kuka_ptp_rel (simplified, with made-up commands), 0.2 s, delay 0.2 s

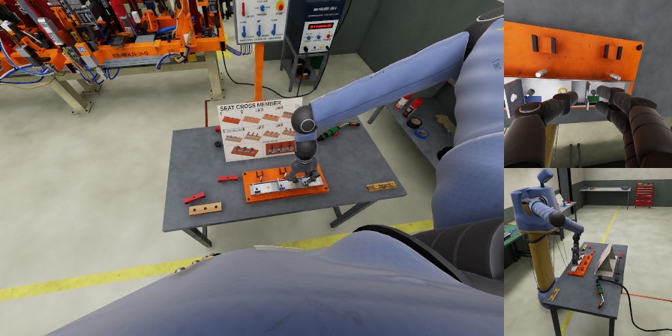R joints 94 44 -129 130 -71 -21 -99, 495 -308 85, -1 -19 -98, 3 -98 19, 30, tips 0 -29 177, 15 24 178, -15 25 178. Torso joints 863. Base. Head -8 58. Camera 125 -17 844, 52 -7 -85, -14 -99 0

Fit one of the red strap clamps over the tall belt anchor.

PTP_REL {A1 -0.60, A2 -3.97, A3 3.45, A4 -0.77, A5 -0.38, A6 2.46, A7 15.60}
GRIP(36.3)
